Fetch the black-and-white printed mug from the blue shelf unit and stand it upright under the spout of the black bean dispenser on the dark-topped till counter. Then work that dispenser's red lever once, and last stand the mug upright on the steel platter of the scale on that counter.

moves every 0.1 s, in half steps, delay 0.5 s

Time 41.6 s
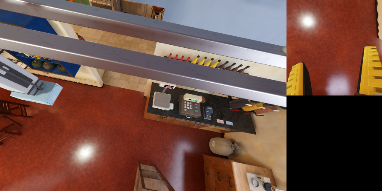C566 R085794412500600500518500598092e140737403

hold
B503500497
B510500490
B521500480
B531500469
B541501460
B549503453
B555505447
B559508442
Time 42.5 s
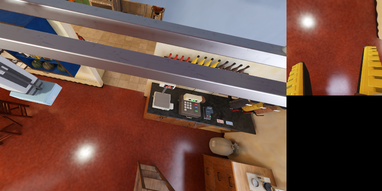C566 R084794416500600500520500598092e139737405

B563511439
B564514438
B563517438
B559519440
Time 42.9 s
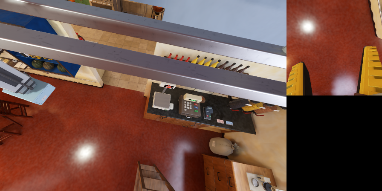C566 R075794444500600500533500594092e130737423

B554521444
B548521449
B540519456
B532517464
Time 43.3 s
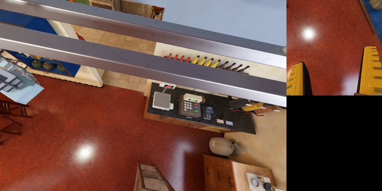C566 R067794481500600500550500587092e117737451

B521512473
B508505483
B499500493
hold
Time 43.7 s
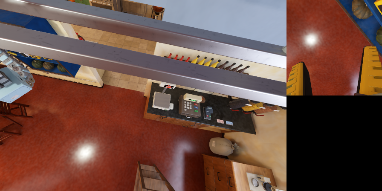C566 R065794511500600500564500577092e109737474

hold
hold
hold
R469508494502500506500
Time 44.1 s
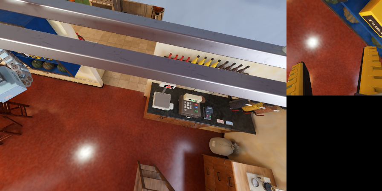C566 R068794522500600500569500572092e108737484

R439516488502500514500
R417524483502498522500
R410528489504500530500
R416532496505502534500
R433538506506504536500
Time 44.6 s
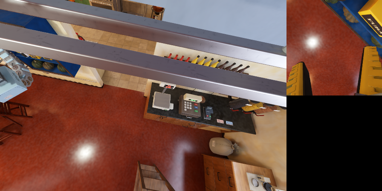C566 R068794522500600500569500572092e109737484

R453536511508506535500
R469534508508506531500
R481532507511508526500e527584484
R489532505513510523500e525582468
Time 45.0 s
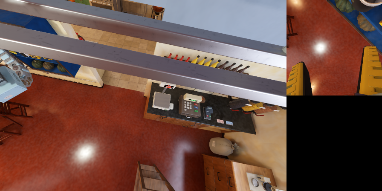C566 R051798519485599502568509572092e104745483

R495528504513510523500e515590456
R499528498514510521500
R511524501517512516500
R514522498516514512500
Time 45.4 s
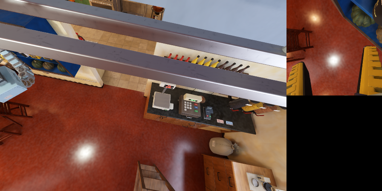C566 R040806521462592507567522571092e106766483

R520520499515514510500
R528518496517514508500
R534516495518514505500
R543514497522516504500
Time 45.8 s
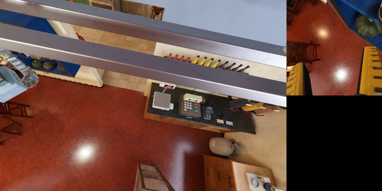C566 R039812521449584520569526568092e109783474

R557514497525520501500e472534396
R568516500527522499500
R577516510529522498500
R582508521532522497500
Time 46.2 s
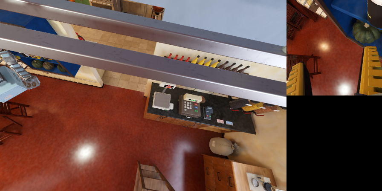C566 R043816521445576534573524564092e105796457

R585506529532524495500
R577502533530522496500e518576491
R564502528524518498500
R547498520518512499500
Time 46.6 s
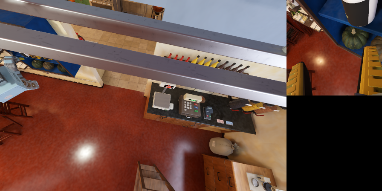C566 R056819520448567554580517557092e100804437

R517500508
R503500503504502499500
hold
hold
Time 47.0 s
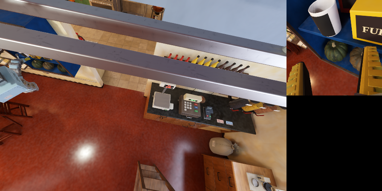C566 R074821526459553574589504546092e102816429

R468500511500512500500
R435500522500522500500
R418496525500524500500
R416500527500526500500
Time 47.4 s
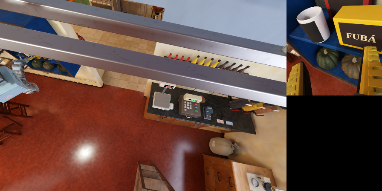C566 R080821529463547580591500542092e104821429

R422498525500524500500
R434498522500520500500
R456498514501514502500
hold
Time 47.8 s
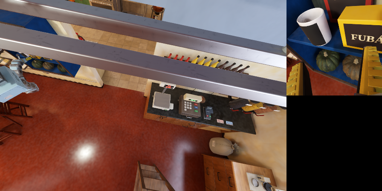C566 R073821531470547583594500534092e100821430

hold
R500502500
hold
R497504519500502500500
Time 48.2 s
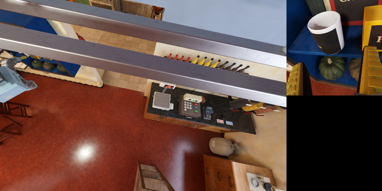C566 R056820537487547587599500515092e091818438

R492510548500506500500
R491512567500508500500
R491510573500508500500
R492506569
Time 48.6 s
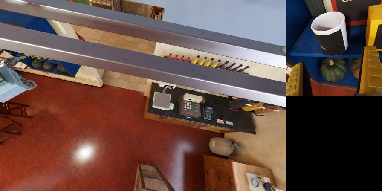C566 R054821538489547588599500513092e090818440

R494504560500500500500
R497504551498500501500
R500502544
R498500530
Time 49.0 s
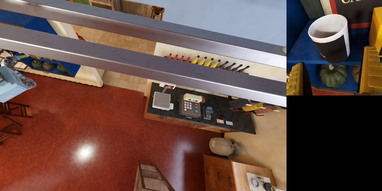C566 R053823547492547588600500509092e091815449

R499500513
R498500501
R500500500500500500468
hold
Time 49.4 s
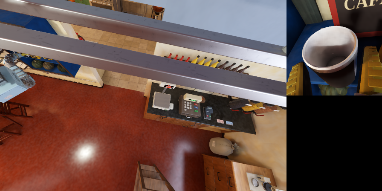C566 R051824560495547588600500505092e092808462

hold
hold
hold
hold
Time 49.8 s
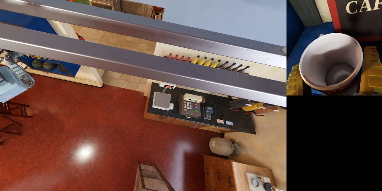C566 R051824564495547588600500506092e092806466

R503480482
R510462460500498500500
R515462440502496501500
R516472423502494499500
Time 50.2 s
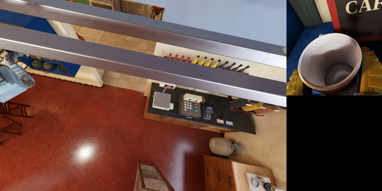C566 R051824564495547588600500505076e092806466

R514474413500488500500
R511472412500482500500
R519472412499478498500
R531470415501478498500
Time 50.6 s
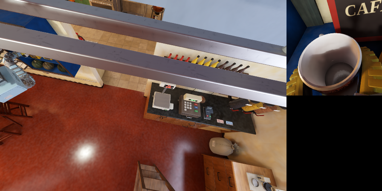C566 R052820560494547588600500507076e092807462

R551474428502482499500
R569478442500488500500
R582480457499494498500e510484447
R589484469
